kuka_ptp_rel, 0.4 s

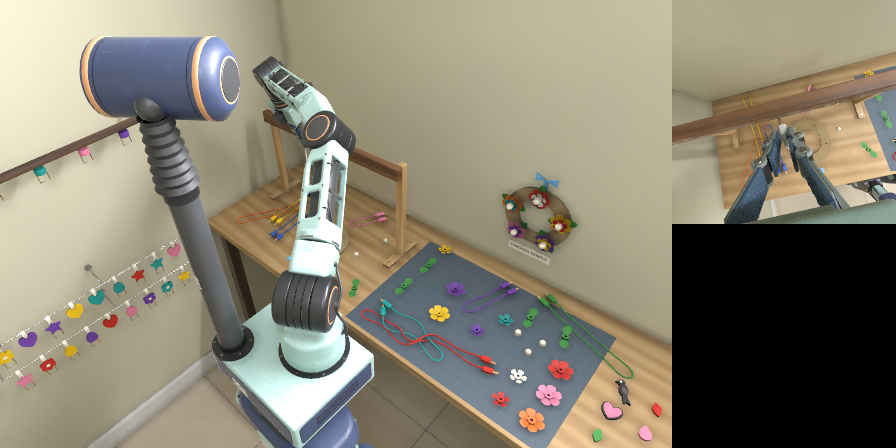R joints -30 61 66 53 -74 85 76, 502 527 347, 37 1 -93, 3 -100 0, 14. Torso joints 408. Base. Camera -325 -507 1123, 51 57 -65, 71 -70 -7

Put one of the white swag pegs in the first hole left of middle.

PTP_REL {A1 0.26, A2 0.38, A3 1.91, A4 -0.24, A5 -1.47, A6 1.19, A7 0.01}
GRIP(0.0)
SET_base({forward 0.2, left 0.1, turn_left -0.05})
